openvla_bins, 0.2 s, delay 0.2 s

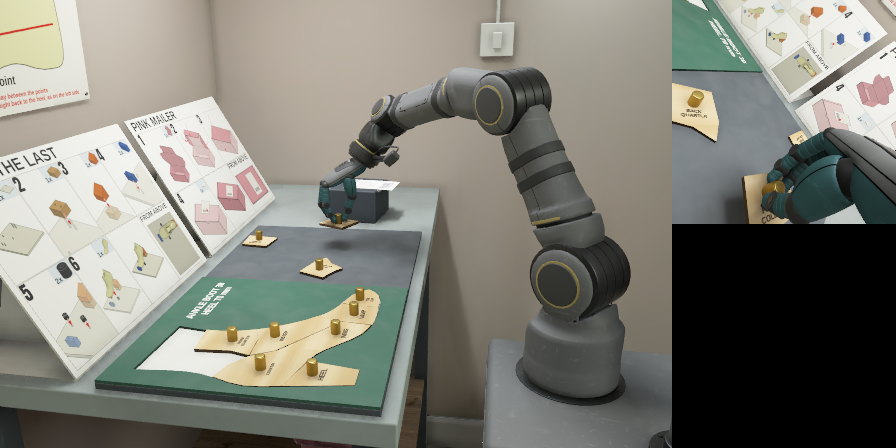R 5 -16 1200, 3 95 31, -100 4 -3, 7, tips 13 29 105, 20 49 105, 5 48 105. Base. Camera 1244, -3 -95 -31

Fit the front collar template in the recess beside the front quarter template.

109 139 97 129 154 136 0 128 128 128 128 128 128 128 128 128 128 128 128
